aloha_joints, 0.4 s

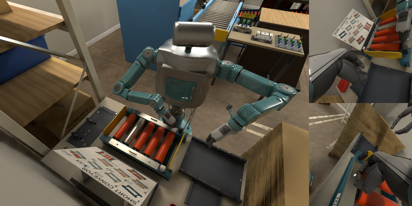R joints 57 32 -71 124 51 -67 13, 362 -6 90, 0 1 -100, 34 94 1, 3, tips 17 33 107, 18 58 107, 7 43 69. L joints 102 68 -87 115 93 -58 2, 479 240 247, 0 -1 -100, -71 71 -1, 20, tips 15 -29 125, 21 -64 125, 4 -64 125. Torso joints 305. Base. Camera 897 58 941, -62 -20 -76, -31 95 1
[1.776, 1.184, -1.517, 1.999, 1.628, -1.021, 0.044, 0.21, 0.015, -0.029, 0.125, 0.021, -0.064, 0.125, 0.004, -0.064, 0.125, 0.993, 0.562, -1.235, 2.163, 0.894, -1.176, 0.220, 0.03, 0.017, 0.033, 0.107, 0.018, 0.058, 0.107, 0.007, 0.043, 0.069, 0.305, 0.000, 0.000, 0.000]

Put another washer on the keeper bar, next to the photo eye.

[1.776, 1.184, -1.517, 1.998, 1.628, -1.020, 0.043, 0.21, 0.015, -0.029, 0.124, 0.021, -0.064, 0.125, 0.004, -0.064, 0.125, 0.987, 0.564, -1.236, 2.160, 0.890, -1.168, 0.215, 0.00, 0.018, 0.036, 0.106, 0.018, 0.056, 0.107, 0.007, 0.043, 0.069, 0.306, 0.000, 0.000, 0.000]
